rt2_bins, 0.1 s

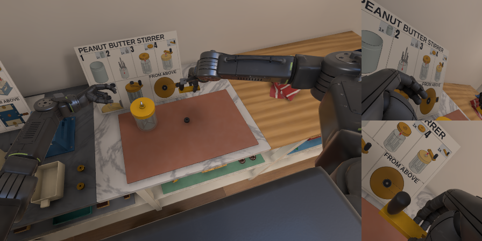R 566 -210 178, 0 0 -100, 100 -8 0, 17, tips 13 23 105, 20 53 106, 5 53 105, -8 35 47, -18 35 43. L 611 102 181, -30 -92 -26, -95 30 0, 38, tips 13 -14 104, 20 -65 105, 5 -65 105, -8 -34 55, -18 -33 50. Base. Head -17 57. Camera 121 -21 679, 52 -16 -84, -29 -96 0

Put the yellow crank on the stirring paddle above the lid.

0 128 147 128 128 128 116 247 128 128 128 128 128 128 128 128 128 128 128 128 128 128 128 128 128 128 128 128 128 134 128 128 128 128 128 128 128 128 128 128 128 128 128 128 128 128 128 128 128 128
